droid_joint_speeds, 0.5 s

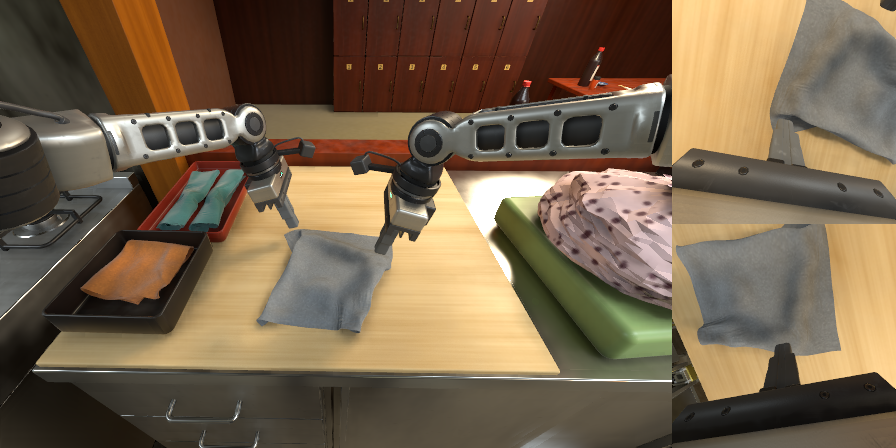R joints 105 29 -116 90 112 -60 -32, 487 -82 60, 2 25 -97, 99 -10 -1, 0. L joints 93 19 -106 56 116 -70 -60, 577 90 44, -1 -30 -95, -100 3 0, 0. Torso joints 473. Base. Head 0 40. Camera 125 0 414, 77 0 -64, 0 -100 0

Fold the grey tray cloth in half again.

[-0.19, -0.36, 0.07, -0.77, 0.05, -0.29, -0.40, 0.99, 0.06, -0.19, -0.10, -0.06, -0.12, -0.09, 0.22, 1.00, 0.000, 0.000, 0.000, 0.000, 0.00, 0.00]
